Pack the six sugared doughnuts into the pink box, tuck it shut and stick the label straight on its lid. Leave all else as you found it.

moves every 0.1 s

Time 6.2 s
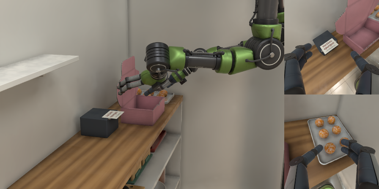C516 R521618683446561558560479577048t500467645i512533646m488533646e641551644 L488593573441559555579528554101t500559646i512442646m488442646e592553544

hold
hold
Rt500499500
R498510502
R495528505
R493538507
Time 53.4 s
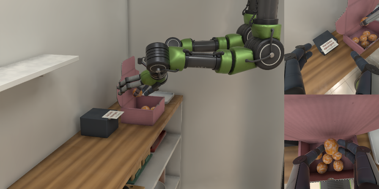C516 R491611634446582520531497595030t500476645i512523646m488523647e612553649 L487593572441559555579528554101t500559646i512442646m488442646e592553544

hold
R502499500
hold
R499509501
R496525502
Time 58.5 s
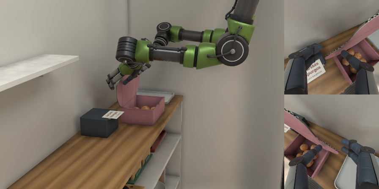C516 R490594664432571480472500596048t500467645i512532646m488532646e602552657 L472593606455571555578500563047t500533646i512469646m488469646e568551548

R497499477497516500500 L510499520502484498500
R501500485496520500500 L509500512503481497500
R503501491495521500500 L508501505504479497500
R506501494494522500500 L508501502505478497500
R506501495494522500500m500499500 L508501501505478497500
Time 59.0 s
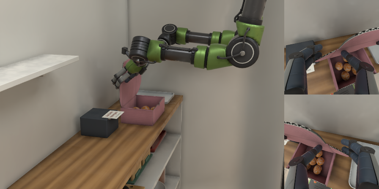C516 R489594657430571495498505600049t500467645i512532646m488534646e611553652 L475593611445571545559494581048t500533646i512469646m488467646e578553547

R507502494493522501500m500498500 L508502501506478497500
R506502494493522501500m500497500 L508502502506478497500
R506502493493523501500 L508502503506478497500
R505503492493523501500m500497500 L509502504506477497500m500502500
R504502491494522502500m500497500 L509502505506478497500
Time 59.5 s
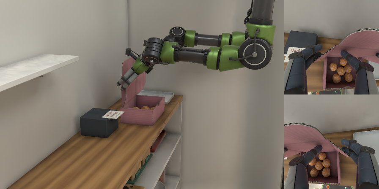C516 R492594655430571511529514595049t500467645i512532646m488534647e620553650 L478594611437571531531486594048t500532645i512469646m488466647e587553544

R504502489494520502500m500496500 L509502507506479498500t500501500m500503500
R502501486494517502500 L509502510506483498500
R501501483494513502500t500503501i500496500m500498500 L509501513505487499500t500496500i500504500m500501500
R500502486499506500500t500504500i500495500m500499500 L508502512501494499500t500495500i500505500
R501503490503500497500t500505500m500500499 L507503508496500500500m500501500
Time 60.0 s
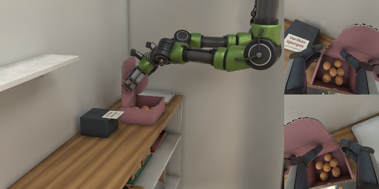C516 R492595651432571521548521585047t500469646i512531646m488534647e625553649 L481595614433571522509479597046t500530645i512470646m488465647e591553542

R501504495507495495500t500505500i500495500m500499500 L505503504492505500500t500495500i500505500m500501499
R502503497508493494500t500505500i500495500m500499500 L504503501490507500500t500495500i500505500m500501499
R502502498509491494500t500505500i500501500m500499500 L503503500489509500500i500499500m500501499
R503502498509491495500t500505500i500501500 L503503500490510500500t500495500i500499500
R503502498508490495500t500505500 L503502500490510500500t500496500m500500501
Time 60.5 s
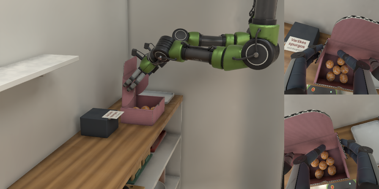C516 R493596649436573523542508590039t500477645i512530647m488536647e622553650 L482596616434573518518491598039t500523645i512471647m488463646e590553543

R503502498508490496500t500505500m500499500 L503502499491510501500t500496500
Rt500505500i500499500m500499500 L503501499493507501500t500496500i500501500m500500501
R502500500503496498500t500505500i500499500 Lt500496501i500501500m500501500
Rt500505500m500499500 Lt500496500m500500499
Rt500505500m500499500 L501500499t500495500
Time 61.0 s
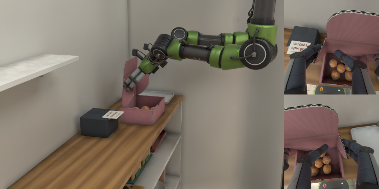C516 R494597649437574523534500594033t500484645i512531647m488537647e621553650 L483597615435574518526500597035t500517646i512469647m488461647e588553544

Rt500505500m500499500 Lt500494500
R501499500t500505500m500499500 Lt500495500
Rt500505500m500499500 Lt500495500m500501500
R501500500t500505500 L501499499t500495500m500501500
R501500500t500505500m500499500 Lt500495500m500501500
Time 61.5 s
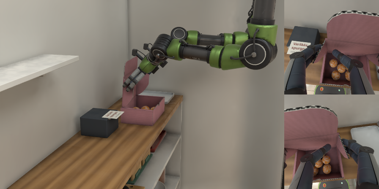C516 R493597649437574523534500594027t500491645i512531647m488538647e621553650 L483597615435574518526500596028t500510646i512469647m488460646e588553544

Rt500506497i500493499m500493499 Lt500496498i500505499m500504500
Rt500512493i500487497m500487498 Lt500490494i500511497m500510499
Rt500516489i500482495m500481496 Lt500485490i500517495m500517497
Rt500513492 Lt500485491i500517495m500517497
Rt500510495i500484496m500487497 Lt500489494i500517495m500515497
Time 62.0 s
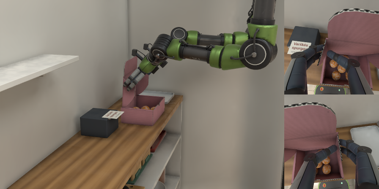C516 R494597650437574523534500594000t500507637i512524645m488525645e621553650 L482597615435574517526500596004t500494637i512476645m488471645e588553544

Rt500505499i500485496m500491498 Lt500494498i500515496
Rt500505499 Lt500496500i500515497m500508499
Rt500512492i500478492m500484495 Lt500489493i500522493m500514496
Rt500514490i500476491m500483494 L502499502t500487490i500524491m500516495
Rt500515489i500474490m500481493 L502499503t500484489i500526490m500518494
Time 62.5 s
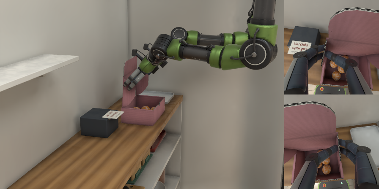C516 R494597650437574523534500594000t500509637i512523646m488524645e621553650 L482597615435574517526500597000t500490637i512478646m488475645e588553544

Rm500480494
Lm500519494
hold
Li500527489
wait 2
R506502494502499506500 L508502502502501505500
R511506490503498511500 L515505502504501510500
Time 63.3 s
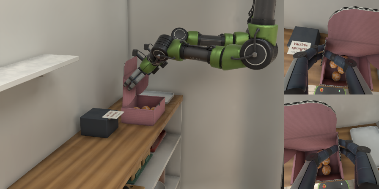C516 R494598650435572524534499594000t500509637i512523646m488524645e622553650 L483597615433572518526501597000t500489637i512477646m488475645e589553544

R517509489504497512500 L521508500504502512500
R519510490503496511500 L521509498503503510500
R513508493 L515507499502503507500
R507506495 L509505501
hold
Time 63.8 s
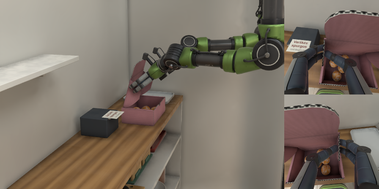C516 R499600648426563525532499595000t500509638i512524646m488523645e631553649 L488599614425563521528501596000t500490638i512476646m488475645e597553539

hold
hold
R507507494500497502500 L509506501501502501500
R513511492501496505500 L515510499502504504500
R518517491502495507500 L520516497503505507500
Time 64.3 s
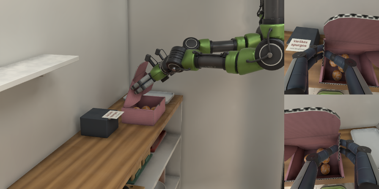C516 R500601647424561525530499595000t500509637i512524646m488523645e633553649 L490600613424561522528501596000t500490637i512476646m488475645e599553537

R519520491502494508500 L521519496504506508500
R519523494502494509500 L520521496504506508500
R517523497501494508500 L517522495503506508500
R515521500501495508500 L513521495503505508500t500485488i500530488m500517494
R513520501501496507500 L511519495503504506500t500488491i500523492m500513496
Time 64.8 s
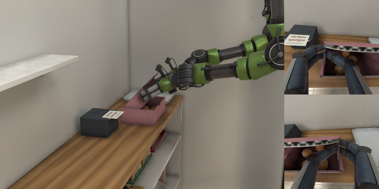C516 R507608646416550521524499597000t500509638i512524645m488523646e640551649 L497608611418550530535500594000t500490638i512476646m488476645e605552534

R509515501 L507514497502503504500t500496497i500508499m500505499
Rt500516488i500475491 L504508498t500501500i500498501m500499500
L502503495t500501500i500497501m500498500
L502500489500501499500t500502499i500496500m500496500
L507495484t500503499i500495500m500495500
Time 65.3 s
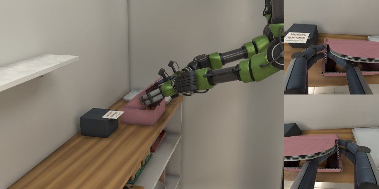C516 R509611646413545520523500597000t500508639i512522645m488522646e641551649 L499610609418546533537500593006t500497641i512473646m488473646e606551533

Rt500518486i500477492 L515491480t500519503i500495500m500494501
L523486478t500527503i500498500m500497501
L528482477499501501500t500528502i500502500m500501501
L529485481494505502500t500523501i500505500m500504500
L527490486487509504500t500505501i500506500m500506500
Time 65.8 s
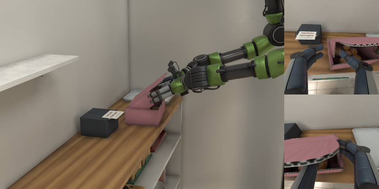C516 R509611646413545520522499597000t500508638i512521645m488522646e641551649 L509605600418547534540503592041t500530644i512473646m488472646e617548529

L524493492483512505500t500496501i500506500m500506500
L521493496480514506500t500492501m500506500
L518492499480515506500
L517491501480515506500m500502500
Ri500479493 L515489504480515505500
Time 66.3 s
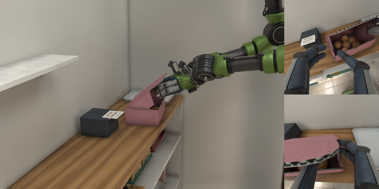C516 R509611646413545520522499597000t500508638i512521645m488522646e641551649 L517602599421550537556531577028t500523645i512478646m488478646e623545525

L513488507480514505500
L511487509479514505500
L509486511480514506500
L507485513480515506500
L505484514480515506500
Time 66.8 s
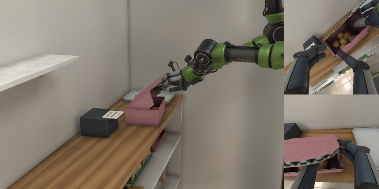C516 R509611646413545520522499597000t500508638i512521645m488522646e641551649 L521597603425554538566555552028t500523645i512478646m488478646e620545521

L504485515480515506500
Rt500519485 L503485516479514506500
L501486517480514506500
L500486517480514505500
L499488517480514505500
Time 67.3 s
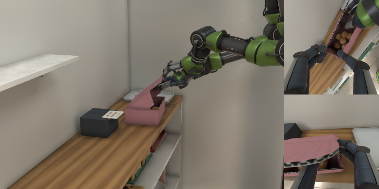C516 R509611646413545520522499597000t500508638i512521645m488522646e641551649 L522591610428559537568571519028t500523645i512478646m488478646e610549522

L498489517479514505500
L497491517479514506500
L496493516480515506500
L495495515480515506500
L494496514481514505500
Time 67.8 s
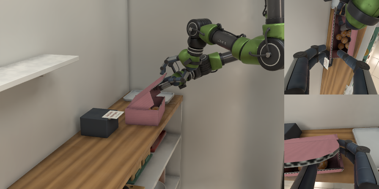C516 R509611646413545520522499597000t500508638i512521645m488522646e641551649 L520588616430563534561577484028t500523645i512478646m488478646e599552530

L496498510486510503500
hold
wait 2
Rt500519484i500480494m500482492
hold
hold
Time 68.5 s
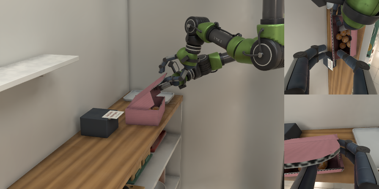C516 R509611646413545520522499597000t500508638i512521645m488523646e641551649 L520588618431565533559576473028t500523645i512478646m488478646e595553534

hold
L501499500
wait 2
L499508504500494501500t500497499i500501500m500502500
L497515507500489501500t500489496i500508498m500508498
L498518507500489500500t500495500i500504500m500504500
Rt500515489i500484496m500486495 L500515504i500504500m500504500
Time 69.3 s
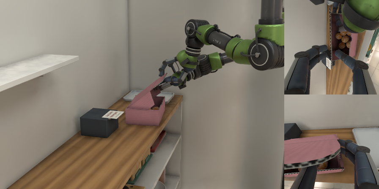C516 R509611646413545520523499597000t500508638i512521645m488523646e641551649 L519591619428564527560577478016t500516643i512482645m488483645e594553536

Rt500505497i500494499m500495499 L501510501i500499501m500500501
R502502500t500499500i500501500m500501500 Lt500489495i500509497m500510497
R504501503t500498500i500502500m500502500 Lt500477489i500518493m500518493
R507500507t500497500i500503500m500503500 Lt500476488i500520492m500519492
R514495508t500496500i500504500m500504500 Lt500509505i500496503m500494503
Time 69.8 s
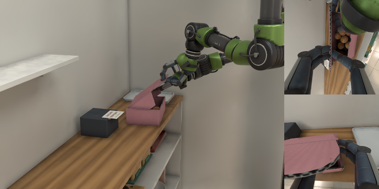C516 R510611647414546520522500598003t500505639i512524646m488525646e641551648 L519594620428564525561576479000t500505640i512489644m488491643e594553537

R521490507t500479504i500505500m500505500 Lt500514507i500494504m500491504
R530484504t500472504i500502500m500502500 Lt500516507i500493504m500490504
R534481505500499500500t500476505i500497501m500497501 Lt500508502i500495502m500495501
R524481518500494497500t500489503i500495501m500494501 Lt500501500i500499500m500499500
R510482535500489494500t500499501i500493500m500493500 Lt500497499i500501499m500502499
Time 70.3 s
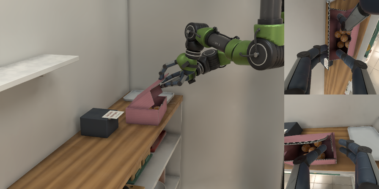C516 R521606650414547518520500598031t500477645i512525647m488526647e652548645 L519594620428565525561576479021t500520646i512482648m488482647e594553537

R494484547500485490500t500502501i500495500m500494500
R484487549501483487500 Li500502499
R474490542501482486500 Li500502499
R466494531501482485500 Li500502499
R456497516502482485500 L505505499i500502499
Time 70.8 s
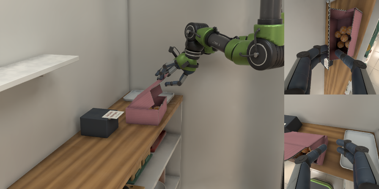C516 R516601665419558500499498600024t500479646i512520647m488520647e632552643 L519594620428565525561576479017t500517646i512483647m488484647e594553537

R448501501502482486500 L511511498500499500500i500502499
R444505486502483487500 L515518497500497500500
R445509474502485487500 L516521497500496501500i500503499
R448513464502487489500 L516523497500496500500
R452517458503489490500 L515525498500496500500
